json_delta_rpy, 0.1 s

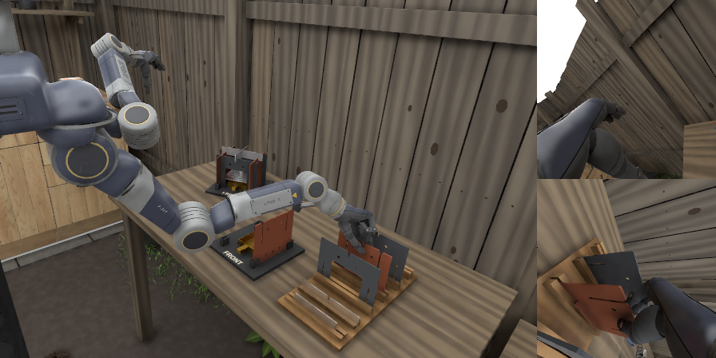R 655 -484 132, 0 -60 -80, 100 0 0, 0, tips 15 40 124, 23 53 125, 6 52 125, -10 40 61, -21 40 55. L 521 337 449, 47 27 -84, -73 -42 -54, 96, tips 15 12 123, 21 -106 124, 4 -106 125, -13 -107 122, -28 -104 102. Base. Camera -112 -864 695, 65 63 -42, 72 -69 6

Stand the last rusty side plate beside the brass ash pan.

{"right": {"position": {"x": 0.0, "y": -0.2, "z": 5.9}, "ring": {"ring_x": 0.0, "ring_y": -0.1, "ring_z": -0.9}, "little": {"little_x": -0.3, "little_y": 1.1, "little_z": -0.8}}, "left": {"position": {"x": 0.2, "y": -0.4, "z": 0.0}}}
